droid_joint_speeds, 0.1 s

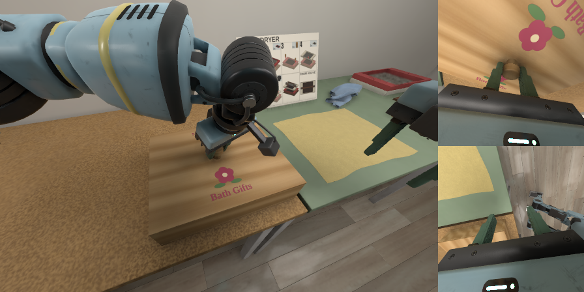R joints 145 67 -81 124 115 -109 -46, 379 -308 171, 0 0 -100, -95 -31 0, 62. L joints 144 8 -96 100 -85 96 -52, 472 5 106, 27 20 -94, -61 79 -1, 31. Torso joints 331. Base. Head 0 45. Camera 220 0 374, 71 0 -71, 0 -100 0

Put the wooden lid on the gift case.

[0.00, 0.00, 0.00, 0.00, 0.00, 0.00, 0.00, 0.44, 0.00, 0.00, 0.00, 0.00, 0.00, 0.00, 0.00, 1.00, 0.000, 0.000, 0.000, 0.00, 0.00, 0.00]
